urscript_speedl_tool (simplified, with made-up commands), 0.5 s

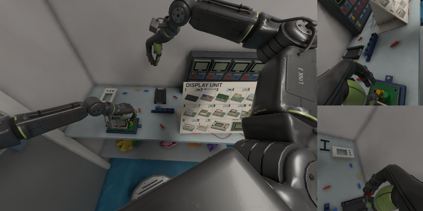R -20 253 485, -1 100 0, -74 -1 68, 4, tips 15 37 125, 24 53 125, 6 57 126, -10 43 56, -22 42 51. L -163 522 339, 2 100 4, -78 4 -63, 19, tips 15 -29 125, 24 -64 125, 6 -63 125, -10 -40 65, -22 -39 58. Base. Head -25 49. Camera 596, 0 76 65, 100 0 0

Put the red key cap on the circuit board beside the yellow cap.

right: speedl(in_tool([0.032, 0.003, 0.051, 0.00, -0.02, 0.32]), a=5)
right: rq_move(255)
right: set_thumb([0.000, 0.000, 0.000])
right: set_index([0.000, 0.000, 0.000])
right: set_middle([0.000, 0.000, 0.000])
right: set_ring([0.000, 0.000, 0.000])
right: set_little([0.000, 0.000, 0.000])
left: speedl(in_tool([0.074, 0.011, -0.037, -0.02, 0.01, -0.24]), a=5)
left: rq_move(204)
left: set_thumb([0.000, 0.000, 0.000])
left: set_index([0.000, 0.000, 0.000])
left: set_middle([0.000, 0.000, 0.000])
left: set_ring([0.000, 0.000, 0.000])
left: set_little([0.000, 0.000, 0.000])
set_base([0.000, 0.000, 0.000])
set_head([0.00, 0.00])
